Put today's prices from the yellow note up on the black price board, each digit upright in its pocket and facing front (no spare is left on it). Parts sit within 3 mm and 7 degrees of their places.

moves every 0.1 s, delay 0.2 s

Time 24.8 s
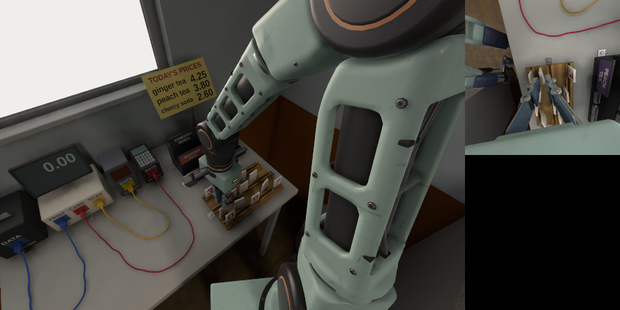C548 R490644333500600500427500569016e525505291 E495548

R500510499500496500500
R500516499
R500519500500498500500
R500516500
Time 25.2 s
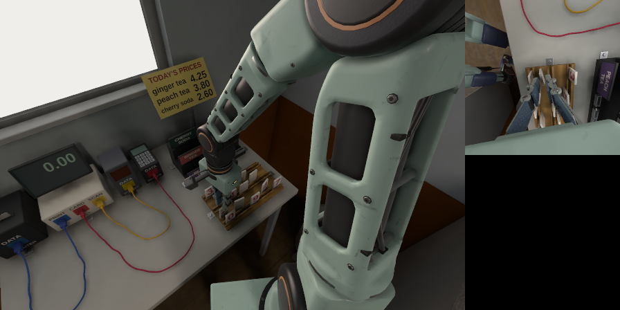C548 R491648333500600500425500566016e525506295 E495548

R501510500
R500504500
hold
R500500500
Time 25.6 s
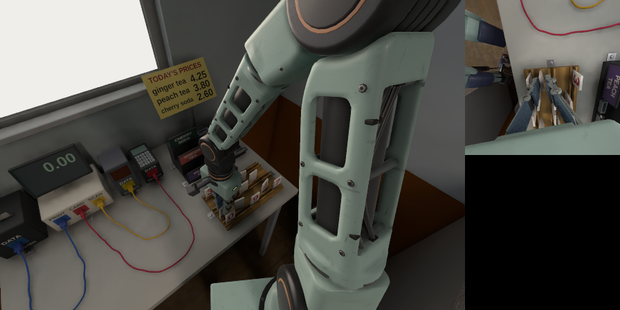C548 R491653333500600500424500565016e523508299 E495548

R500500500500500500484
hold
hold
hold
hold
